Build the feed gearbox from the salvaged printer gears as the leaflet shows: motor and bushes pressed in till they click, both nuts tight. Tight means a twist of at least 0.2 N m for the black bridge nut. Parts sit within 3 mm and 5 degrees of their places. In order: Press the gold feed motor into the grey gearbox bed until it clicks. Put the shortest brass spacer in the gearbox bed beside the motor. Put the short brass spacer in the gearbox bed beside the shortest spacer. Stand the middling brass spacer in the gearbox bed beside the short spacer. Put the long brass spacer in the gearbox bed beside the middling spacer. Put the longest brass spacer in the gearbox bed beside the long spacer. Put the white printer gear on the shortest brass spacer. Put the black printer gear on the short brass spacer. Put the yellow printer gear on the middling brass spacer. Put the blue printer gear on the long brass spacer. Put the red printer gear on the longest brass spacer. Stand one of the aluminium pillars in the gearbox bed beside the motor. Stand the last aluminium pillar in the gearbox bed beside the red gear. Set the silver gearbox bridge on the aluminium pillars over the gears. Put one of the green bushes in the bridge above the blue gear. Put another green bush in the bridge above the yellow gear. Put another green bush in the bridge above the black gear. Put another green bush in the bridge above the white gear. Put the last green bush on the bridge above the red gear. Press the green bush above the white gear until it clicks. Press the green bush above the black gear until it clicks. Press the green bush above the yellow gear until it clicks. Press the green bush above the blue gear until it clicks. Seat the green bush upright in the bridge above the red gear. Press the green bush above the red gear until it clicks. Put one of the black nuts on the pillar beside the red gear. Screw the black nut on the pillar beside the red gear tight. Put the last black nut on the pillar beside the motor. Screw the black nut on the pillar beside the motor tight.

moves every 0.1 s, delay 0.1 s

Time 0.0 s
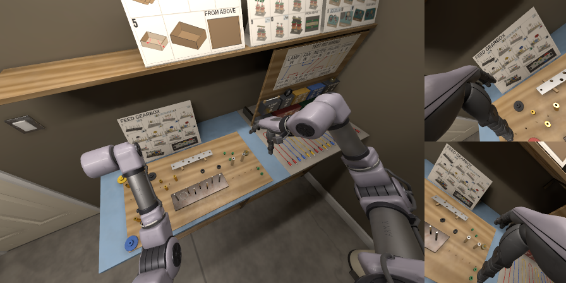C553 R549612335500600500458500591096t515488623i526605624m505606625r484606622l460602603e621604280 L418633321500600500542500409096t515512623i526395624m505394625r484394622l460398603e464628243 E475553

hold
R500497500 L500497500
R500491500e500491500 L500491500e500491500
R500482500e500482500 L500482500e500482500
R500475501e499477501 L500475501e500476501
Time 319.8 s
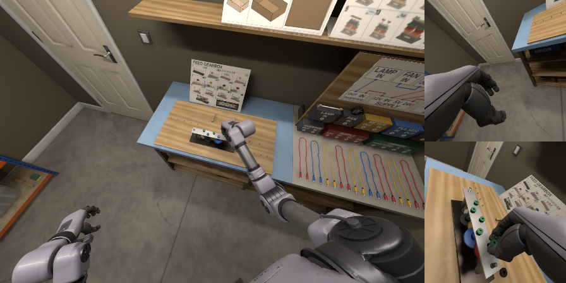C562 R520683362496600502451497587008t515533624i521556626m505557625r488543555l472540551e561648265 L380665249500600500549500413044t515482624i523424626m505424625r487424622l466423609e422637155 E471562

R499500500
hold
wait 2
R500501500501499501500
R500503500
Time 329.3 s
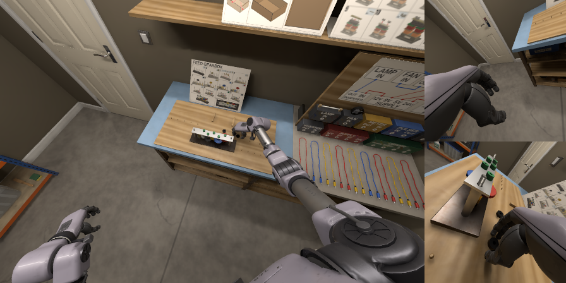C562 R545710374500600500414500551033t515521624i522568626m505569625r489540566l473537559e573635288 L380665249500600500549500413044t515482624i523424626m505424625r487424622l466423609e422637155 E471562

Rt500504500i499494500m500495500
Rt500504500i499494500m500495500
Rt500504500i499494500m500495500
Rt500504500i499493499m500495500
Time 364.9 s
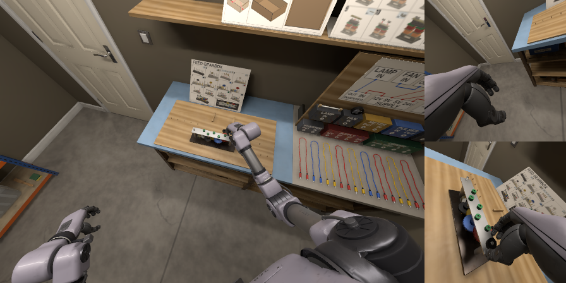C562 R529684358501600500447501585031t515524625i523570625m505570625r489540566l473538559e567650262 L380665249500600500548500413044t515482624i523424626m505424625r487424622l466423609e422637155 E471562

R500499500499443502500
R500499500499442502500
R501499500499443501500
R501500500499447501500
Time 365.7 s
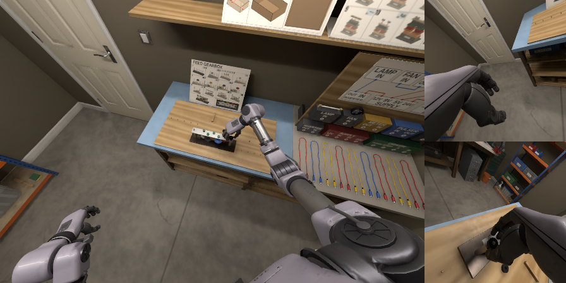C562 R529686357500600500402500478031t515524625i523570625m505570625r489540566l473538559e571636288 L380665249500600500549500413044t515482624i523424626m505424625r487424622l466423609e422637155 E471562

hold
hold
R500501500500501500500t500503500i500499500m500498500
R500501500500502500500t500506500i500496500m500495500
R500500500500501500500t500506500
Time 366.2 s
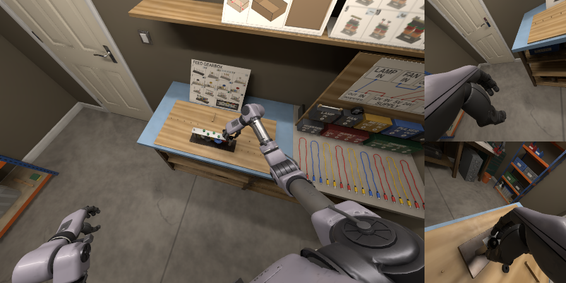C562 R529686357500600500402500479030t515524625i523570625m505570625r489540566l473538559e570636288 L380665249500600500549500413044t515482624i523424626m505424625r487424622l466423609e422637155 E471562

R500500500500499500500t500506500i500496500m500495500
Rt500500499i500496500m500495500
R499500500500503500500i500496500
R499500500500523500500t500502499i500498500m500499500
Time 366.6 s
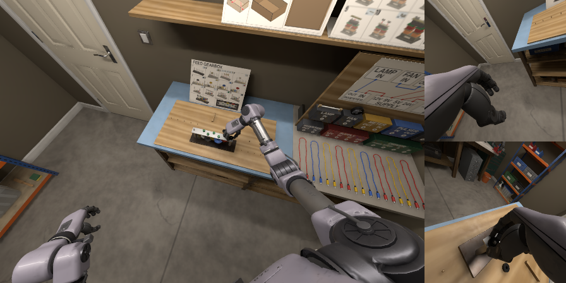C562 R529686357500600500402500479021t515528625i522565625m505564625r489540566l473538559e570636288 L380665249500600500549500413044t515482624i523424626m505424625r487424622l466423609e422637155 E471562

R500500500500544500500t501511498m500498499r500500499l500500499
R501501499500555500500t501518496i500497499m500496498r500500497l500500498
R500500500500557500500t502520494i499493497m500492496l500500497
R499500501501558500500t502517495i499492497m500491496r500500497
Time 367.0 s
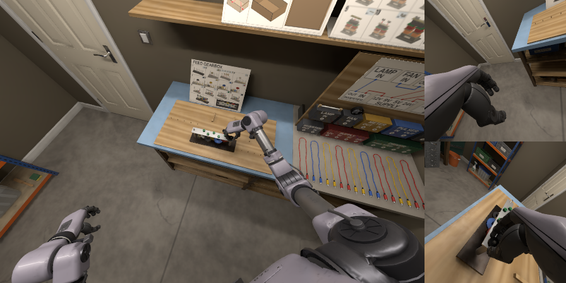C562 R529686357501600499404501529019t515530624i522564625m505564626r489540565l473538559e577642277 L380665249500600500548500413044t515482624i523424626m505424625r487424622l466423609e422637155 E471562

R499500501501558500500i499491497r500500497l500500498
R499500501501558500500l500500498
R499500502501559500500t502517495r500500497l500500498
R500500502501557499500
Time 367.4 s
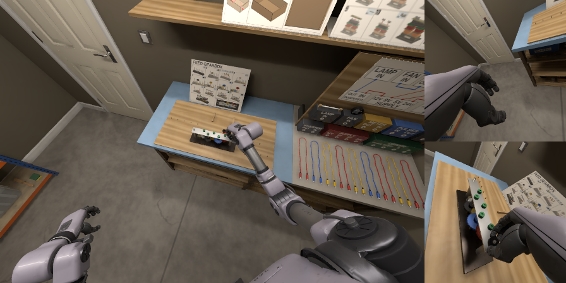C562 R529686357499600499456501590017t515531624i522564625m505563625r489540561l473538556e568650261 L380665249500600500549500413044t515482624i523424626m505424625r487424622l466423609e422637155 E471562

R500500502500557499500r500501497l500501498
R500500501500558498500
R501499501500558498500
R501499501500558498500r500501498l500501498
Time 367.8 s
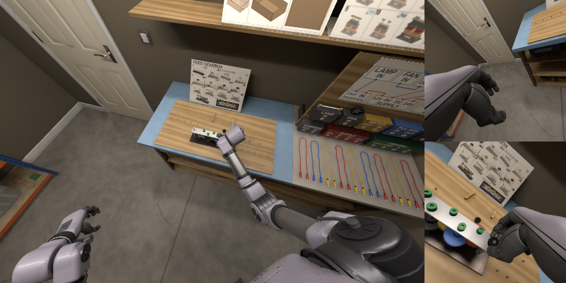C562 R529689359499600499535501594017t515530624i522563625m505563625r488541558l473538553e549652261 L380668250500600500549500413044t515482624i523424626m505424625r487424622l466423609e423640155 E471562

R501500501500559499500
R501500501500559499500
R502499500499557499500t503518495r500501499l500501499
R502499500499557499500
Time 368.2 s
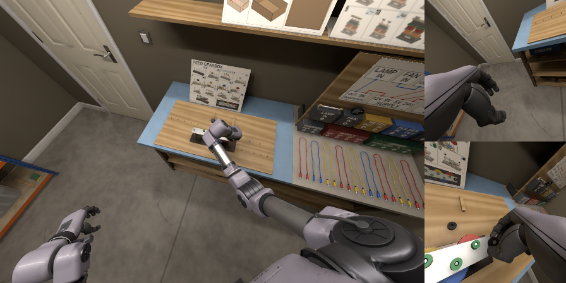C562 R529686358498600501593501537017t514530624i522563625m505563625r488542556l472539551e536641272 L380665249499600500549500413044t515482624i523424626m505424625r487424622l466423609e422637155 E471562

R502499500499554498500
R502499499499534498500
R502499499499515499500
hold
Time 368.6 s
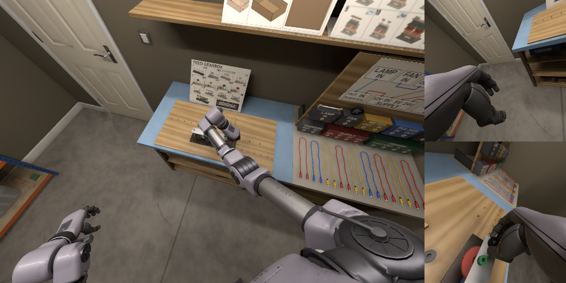C562 R529686358500600501595500470017t514530625i522563625m505563625r488543556l472540551e530627289 L380665249500600500549500413044t515482624i523424626m505424625r487424622l466423609e422637155 E471562

hold
R501499500499499500500t503514496i500495499m500494498
R501499500499498500500t501505499i500498499m500498499
R501496500t500499500i500501500m500501500
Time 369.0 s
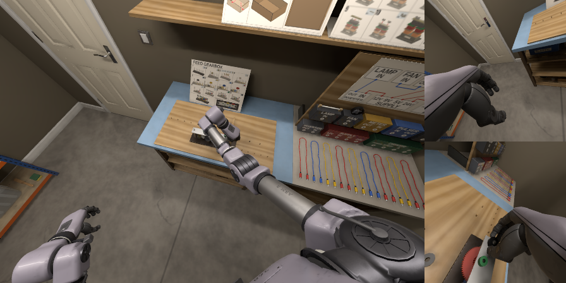C562 R529686358500600501594500467017t515530625i522563625m505563625r488543556l472540551e530626290 L380665249500600500549500413044t515482624i523424626m505424625r487424622l466423609e422637155 E471562

R501494500500495500500
R501493500500476500500i500501500m500501500
R500496500500456500500t500500499i500501500m500501500
R499500499500445500500t500497500i500504500m500503500r500500501l500500501
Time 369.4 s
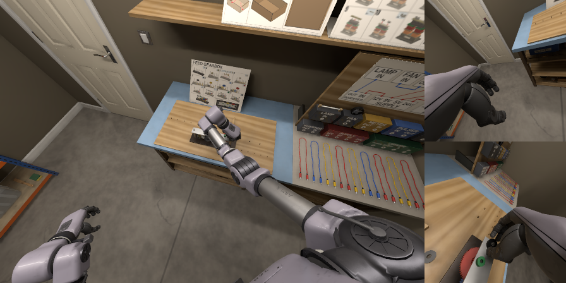C562 R530684358499600500598501481021t515528625i522564625m505564625r488543556l472540551e531630286 L380665249500600500549500413044t515482624i523424626m505424625r487424622l466423609e422637155 E471562

R499500500500443500500t500494500i501506500m500506500r500499505l500499504
R499500499501442499500t500495500r500497506l501497505
R500500499501442500500t500497500i500502501r500497507l501498506
R500501499501442500500r500499505
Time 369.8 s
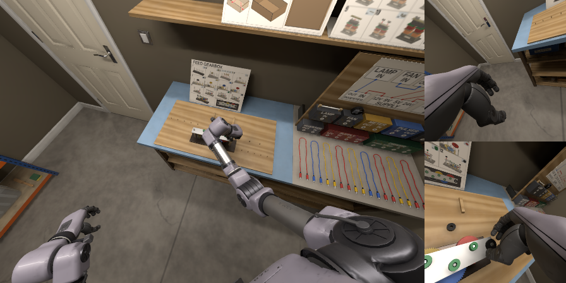C562 R529684358500600499583501556030t515524625i523570625m505569625r488541560l473539554e538643268 L380665249500600500548500413044t515482624i523424626m505424625r487424622l466423609e422637155 E471562

R500500500501442500500r500500504l500500503
R499500500501442501500l500500502
R500500500501441501500t500501500
R500499500501442501500r500500501
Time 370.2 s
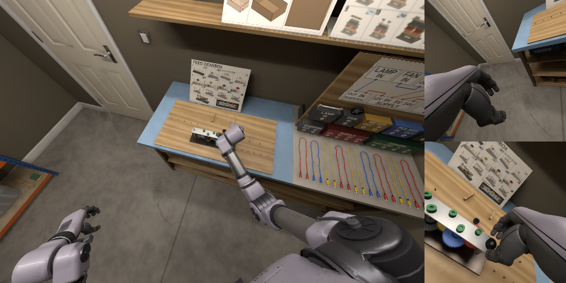C562 R529684358501600499515501599032t515523625i522570626m505570625r489540565l473538559e552650258 L380665249500600500548500413044t515482624i523424626m505424625r487424622l466423609e422637155 E471562

R500499499500442501500
R500499499500442501500
R500500500500442501500
R500500500499442502500
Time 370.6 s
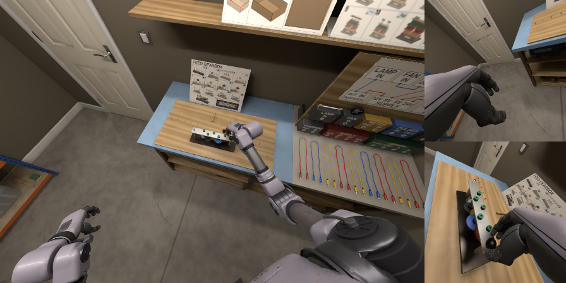C562 R529684357502600500438501578031t515524625i522570626m505570625r489540566l473538559e572648264 L380665249500600500548500413044t515482624i523424626m505424625r487424622l466423609e422637155 E471562

R500499500499442502500
R501498500499442501500
R500499500499443501500
R500498501499441501500
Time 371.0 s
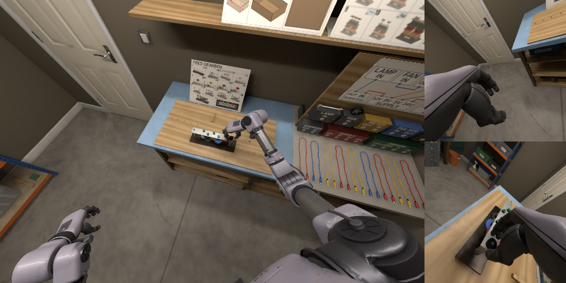C562 R529684357501600501400501509031t515524625i522569626m505570625r489540566l473538559e576640281 L380665249500600500549500413044t515482624i523424626m505424625r487424622l466423609e422637155 E471562

R500499500499445501500
R499503499499465501500
R499507499499485500500
R500507499
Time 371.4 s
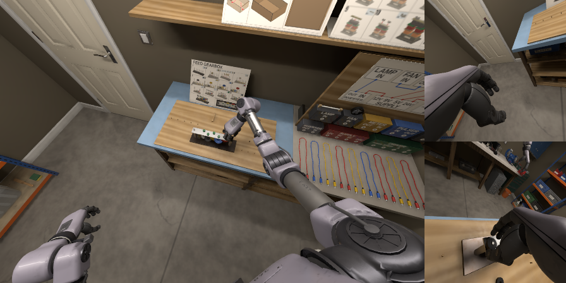C562 R529684357499600501418500442031t515524625i522569626m505570625r489540566l473538559e562629296 L380665249499600500549500413044t515482624i523424626m505424625r487424622l466423609e422637155 E471562

R500502500
hold
hold
R500500500500501500500t500502500i500497500m500498500
